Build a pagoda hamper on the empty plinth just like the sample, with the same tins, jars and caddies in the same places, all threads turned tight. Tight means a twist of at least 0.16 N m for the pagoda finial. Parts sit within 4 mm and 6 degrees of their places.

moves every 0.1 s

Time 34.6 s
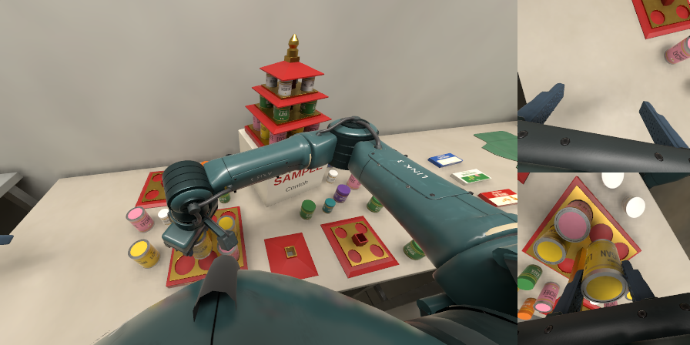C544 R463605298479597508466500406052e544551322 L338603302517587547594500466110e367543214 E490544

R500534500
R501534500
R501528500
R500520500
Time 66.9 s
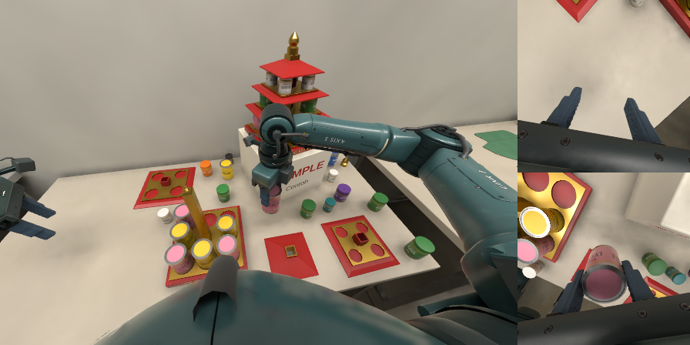C544 R506598326500600500556500583052e583553317 L372600305513598512564500423063e366540225 E490544

R444501505
R446502508
R448503509
R454504510
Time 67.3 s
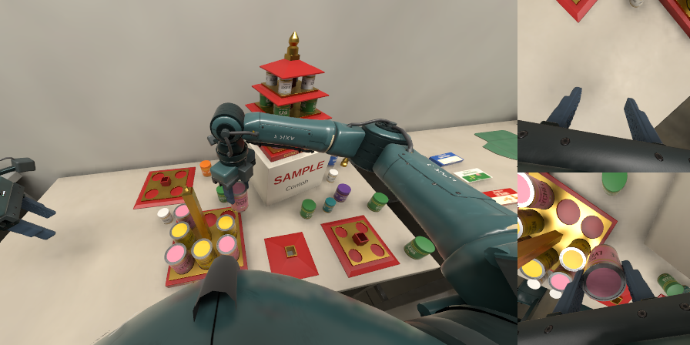C544 R484599329500600500556500583052e560553322 L372600305513598512564500423063e366540225 E490544

R462506510
R475509508
R485514505
R494524503
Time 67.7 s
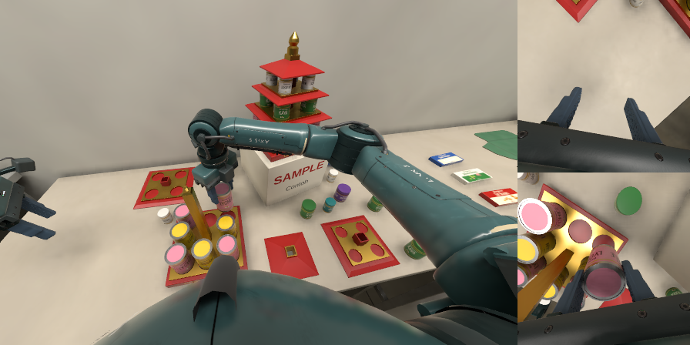C544 R474604332500600500556500583052e548554322 L372600305513598512564500423063e366540225 E490544

R498533501
R500535500
R500531500
R500522500
